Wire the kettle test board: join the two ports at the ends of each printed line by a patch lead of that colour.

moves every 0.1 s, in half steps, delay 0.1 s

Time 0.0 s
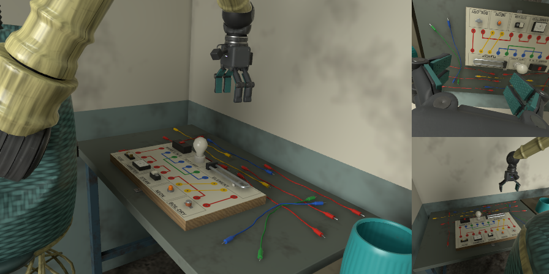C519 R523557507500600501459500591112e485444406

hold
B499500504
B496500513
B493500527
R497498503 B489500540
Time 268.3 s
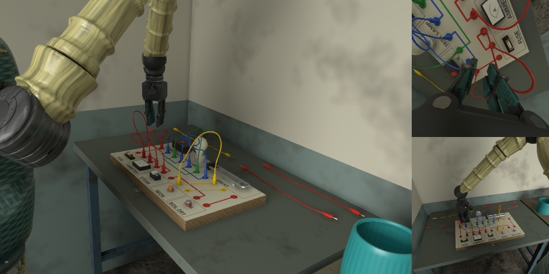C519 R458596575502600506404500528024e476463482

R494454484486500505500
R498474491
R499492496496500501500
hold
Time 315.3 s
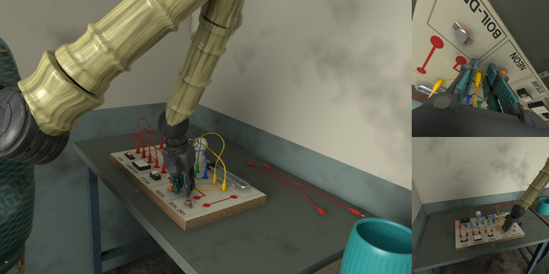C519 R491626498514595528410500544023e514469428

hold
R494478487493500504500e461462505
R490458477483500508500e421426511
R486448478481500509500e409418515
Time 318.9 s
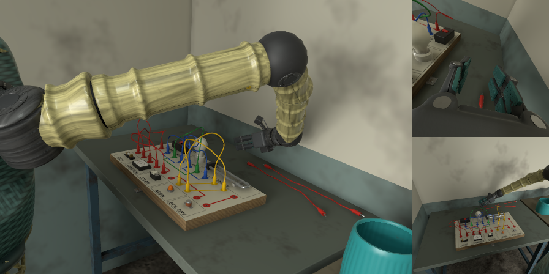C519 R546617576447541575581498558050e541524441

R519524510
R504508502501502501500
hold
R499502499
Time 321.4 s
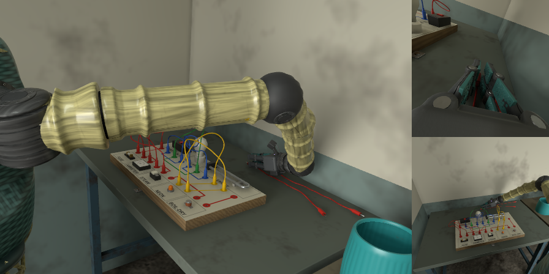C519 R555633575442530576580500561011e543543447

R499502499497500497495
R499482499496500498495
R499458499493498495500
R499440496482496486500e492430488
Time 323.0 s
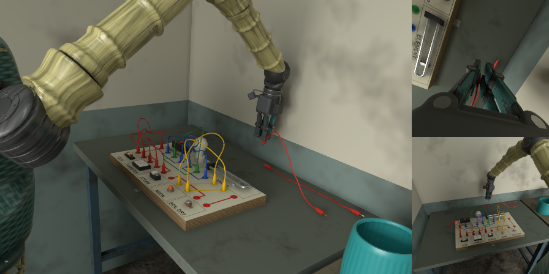C519 R558599558495600507571499570010e496476480

R516480381481486482500
R516492381489488491500e491458451
R516498381493488495500
R509498379495486497500
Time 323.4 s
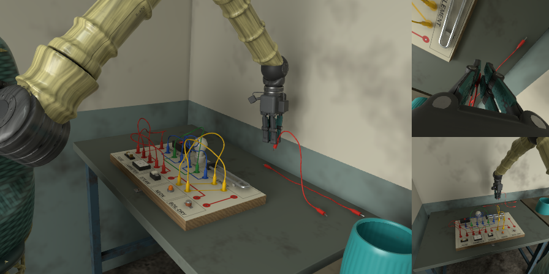C519 R562596533507600496564499577010e486465476

R501496378495486497500
R488494379496488496500
R478494383496488496500e484456434
R465492383495488497500e475456433
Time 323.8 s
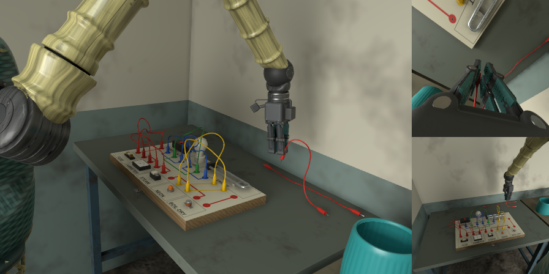C519 R562595507511599494556499583010e485456462

R455492387495488497500
R443490395496488496500
R436488399496488496500
R432488400497488497500e449458446
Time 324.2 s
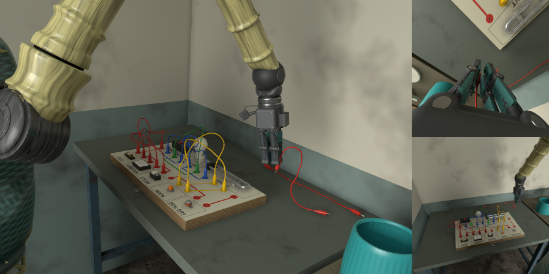C519 R551593483515599493548499588010e478446448

R432490400497488497500e449460443
R430490401496486496500e445464447
R426490411496486496500
R410490433496484496500
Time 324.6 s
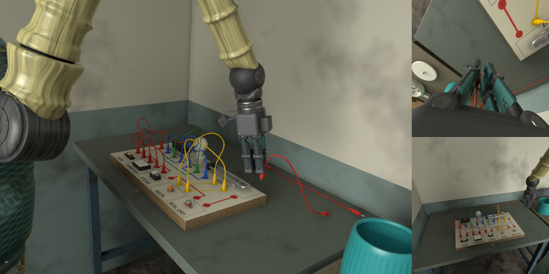C519 R537591462519598494539498592010e467437436

R400494463495482494500
R400500514495482494500
R410504562496484496500
R424508589499486496500
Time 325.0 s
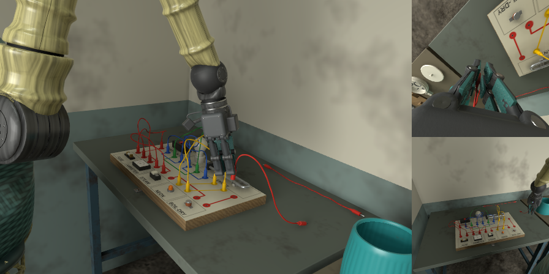C519 R516591459525597493527499596010e449432437

R435510601500486497500e447508561
R439512603500486497500e454512560
R442520603500488497500e458518567
R448546592502488496500e472530592
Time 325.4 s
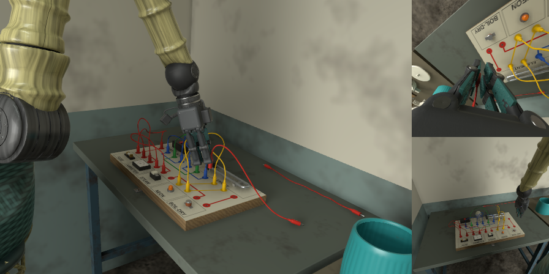C519 R503593480529596494518500598010e435433452

R459574574502488496500
R475594547501492499500
R489598523
R497580508
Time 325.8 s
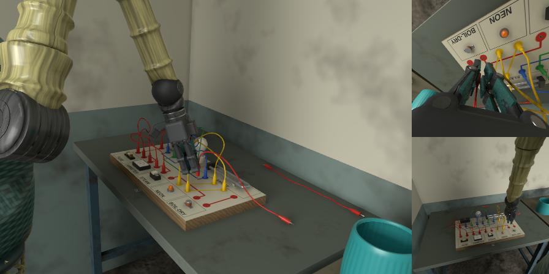C519 R495609493531595496511500599010e431443475

R500556503
R499528501
hold
R499500499500498500500
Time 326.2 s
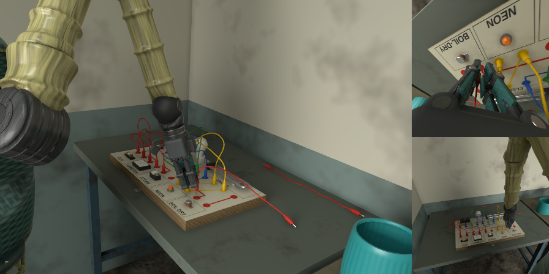C519 R495619493531595497511500599010e435452489

hold
R500500500
hold
hold
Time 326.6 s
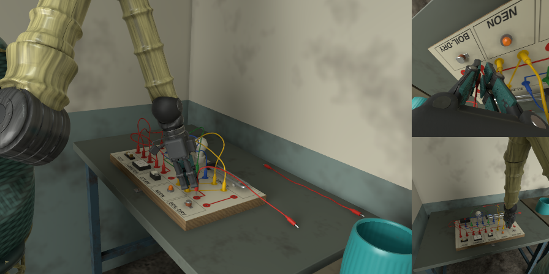C519 R495619493531595497510500599010e435452489

hold
hold
R500502500
R501506501
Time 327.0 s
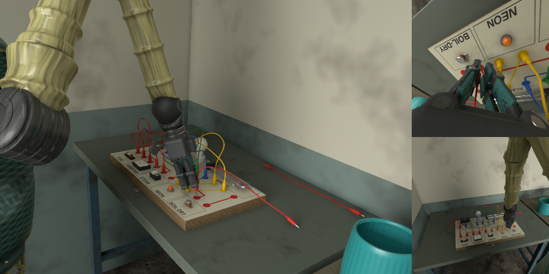C519 R495619493531595497510500599010e435452489

R501512501
R501514501
R500514500
R500512500
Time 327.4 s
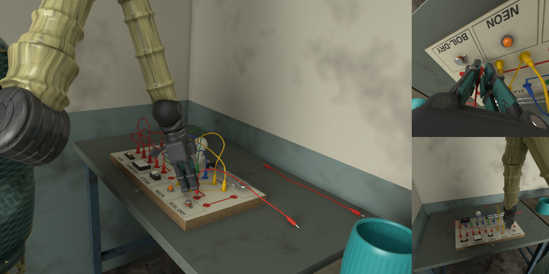C519 R496622494531595497511500599010e436454491

R500510500
R500508500
hold
hold
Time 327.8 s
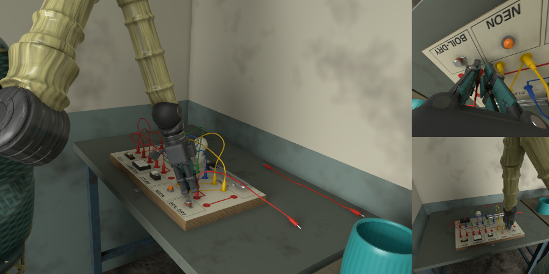C519 R496624494531595497510500599010e436456494

hold
hold
hold
hold
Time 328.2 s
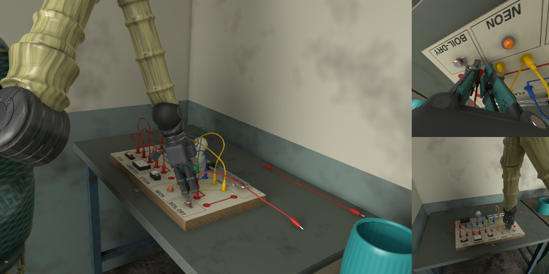C519 R496624494531595497510500599010e437456494

hold
hold
R500506500
R500510500
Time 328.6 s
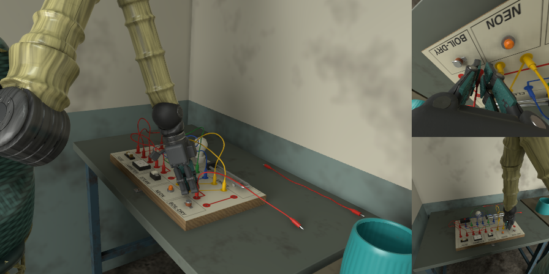C519 R496624494531595497510500599010e437456494

R500514500500500503500
R501516499
R501520499501500504500
R501522499
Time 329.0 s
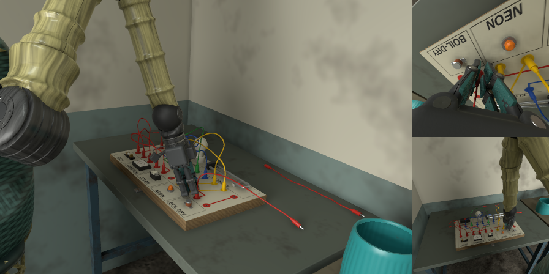C519 R496626493531595497510499599010e437458495

hold
hold
R500512500
R500506500498500504500
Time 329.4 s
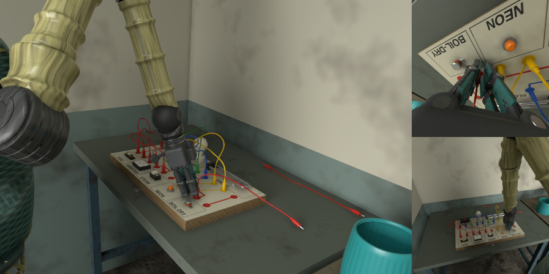C519 R496626493532595498511499599010e437458496

R500502500499500501500
R500500500499500501513
hold
R500500500500500500500
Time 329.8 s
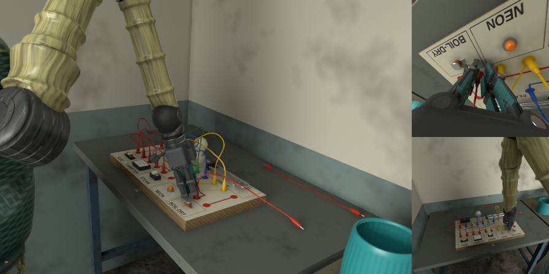C519 R496626493531595497510500599022e437458496

hold
hold
hold
hold
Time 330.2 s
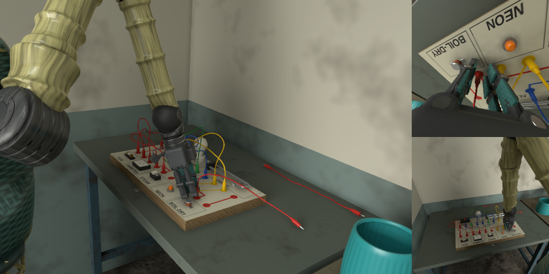C519 R496626493531595497510500599024e437458496

hold
R490476501501500507500
R479452503502500517500
R472430501503500527500
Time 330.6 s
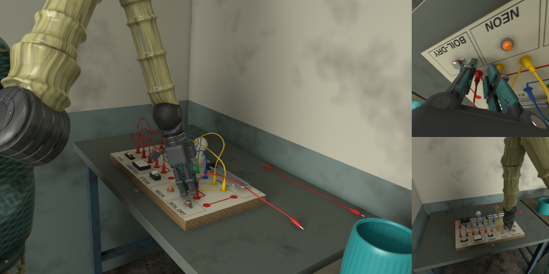C519 R494623494528596497511500599024e439456493

R466420501504500531500
R463412504504500534500e594436305
R461406505502500536500e591456305
R470416503502496533500e584478330
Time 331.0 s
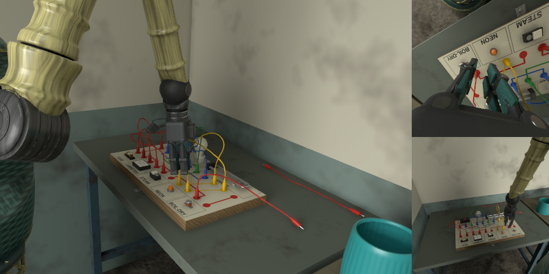C519 R487605494506600500511499599024e455440458

R483434499500492527500e574498369
R493462501499492517500e548504425
R497484503500496508500e521504470
hold
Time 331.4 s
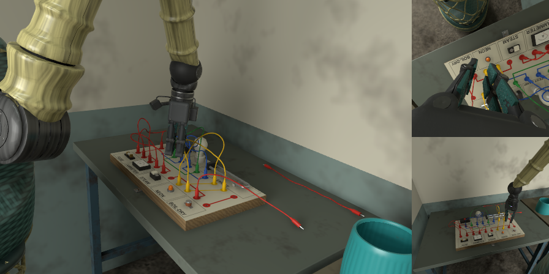C519 R484594494490599501506500600024e468437430

R499500501
hold
hold
R500500500
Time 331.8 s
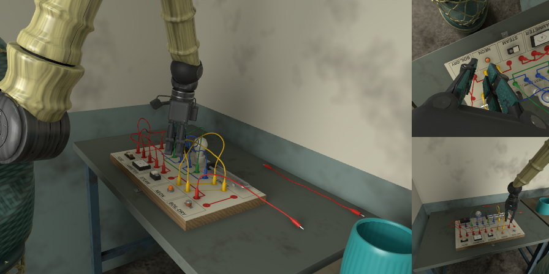C519 R484594494489599500506500600024e469437429

R500502500
hold
hold
hold
R509472495498486513500
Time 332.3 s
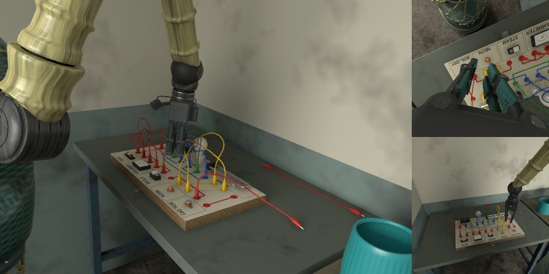C519 R484594494489599500506500600024e470437429

R525446489493470525503
R554450479488452529500
R575470473483440526504e603556459
R585486475478434523500e595560492
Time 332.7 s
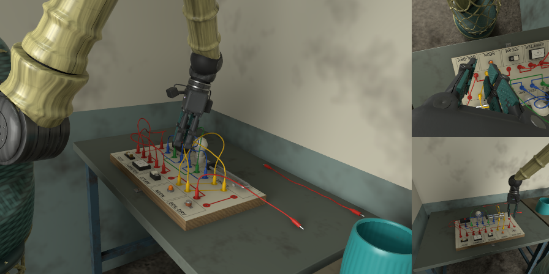C519 R492585491475596490480505598030e482442417

R589496471475432520505
R592502468473430518500
R594504470472430514506
R595504471470430508500e530532564
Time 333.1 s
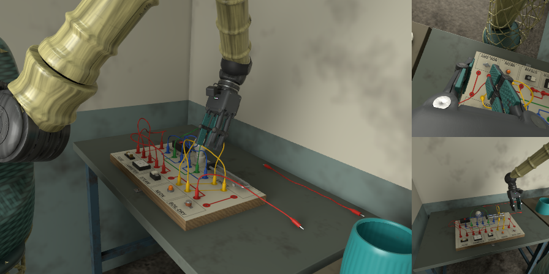C519 R511584484474588460435514574039e499454419

R597502470469430504505e519524566
R598504469467430500500e506518567
R598504469466430495506e497512562
R599504470467430490500e490506558
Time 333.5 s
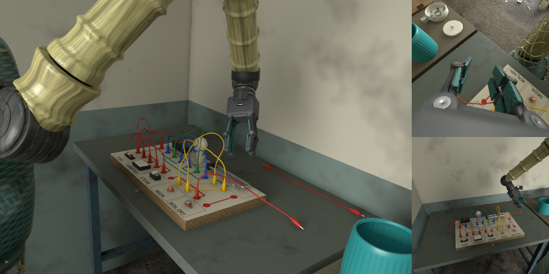C519 R532585478498575434407523529051e504459431

R601508472470430487504e486502553
R601528472473432482500e490508555
R599552473476434479500e498520561
R583578479481444482500e512536567
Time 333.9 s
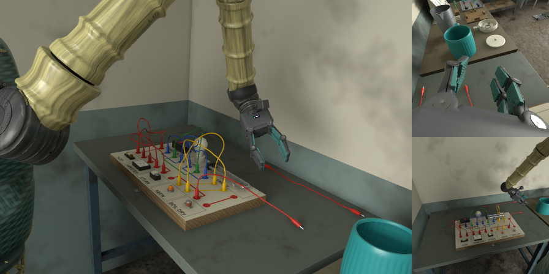C519 R553590471539558429409534477059e503461442

R565596485487454485500e523554571
R547604487491464487500e532566568
R535602491495472488500e535572563
R526586493498480491500e530564551
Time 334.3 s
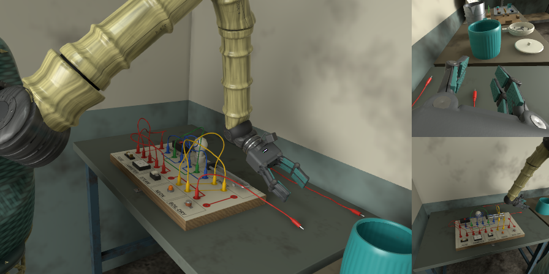C519 R566610468565546439424539448059e507472457

R519566494499486496500e523552538
R507536496500492497500e513530521
R501512499
hold
